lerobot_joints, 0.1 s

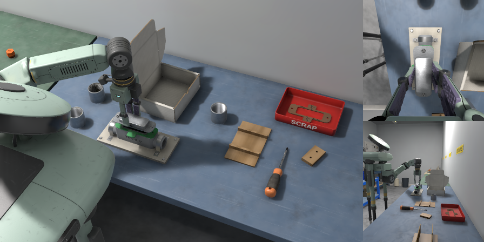R joints -74 112 66 124 57 96 -147, 567 25 117, -1 0 -100, 100 1 -1, 37. Torso joints 590. Base. Camera -342 -640 1249, 61 32 -72, 43 -90 -5
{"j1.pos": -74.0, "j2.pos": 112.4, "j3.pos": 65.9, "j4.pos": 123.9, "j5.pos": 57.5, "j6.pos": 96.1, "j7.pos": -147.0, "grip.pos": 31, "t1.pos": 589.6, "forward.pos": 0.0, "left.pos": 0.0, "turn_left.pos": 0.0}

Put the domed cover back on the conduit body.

{"j1.pos": -73.4, "j2.pos": 112.0, "j3.pos": 67.3, "j4.pos": 124.2, "j5.pos": 59.0, "j6.pos": 94.9, "j7.pos": -146.9, "grip.pos": 0, "t1.pos": 589.6, "forward.pos": 0.0, "left.pos": 0.1, "turn_left.pos": 0.0}
